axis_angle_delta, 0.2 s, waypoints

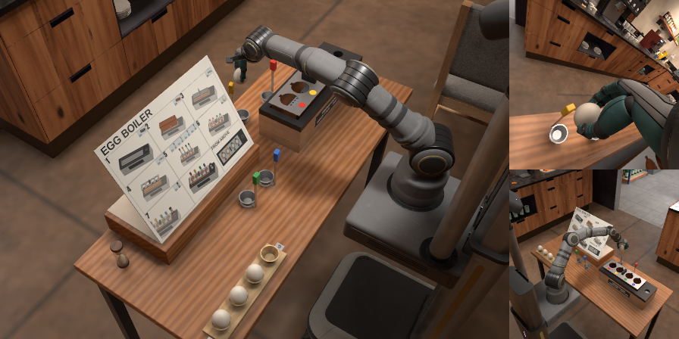R 661 -61 198, 10 10 -99, 72 -70 0, 36, tips 12 13 104, 18 61 105, 3 62 105. Base. Camera -34 925 1180, 35 -54 -77, -84 -54 -1

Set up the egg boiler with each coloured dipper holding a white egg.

position: 0.1 -0.3 -7.5; rotation: -0.07 0.01 -1.00 0.5; gripper: 2.1; thumb: 0.1 1.5 -0.3; index: -0.1 -0.8 -0.2; middle: 0.0 -0.6 -0.2
base: 0.0 0.0 0.0
